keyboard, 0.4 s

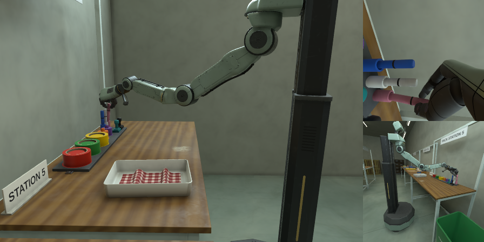R -437 256 1546, -18 66 73, -98 -14 -12, 4, tips 20 39 149, 22 70 151, 8 54 77, -13 52 68. Base. Camera 1246, 0 22 98, 100 -1 0

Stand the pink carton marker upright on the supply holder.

> a7 f7 s1 i1 l4 x4
